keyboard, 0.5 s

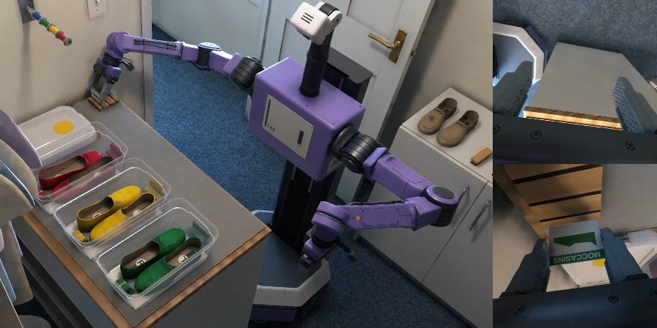R -421 1331 1593, -39 84 -39, 71 0 -70, 59. L 319 1224 810, 0 100 0, -71 0 -70, 94. Base. Camera 2204, 8 72 69, 99 -11 0

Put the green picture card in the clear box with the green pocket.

R> d46 r22 s87 x3
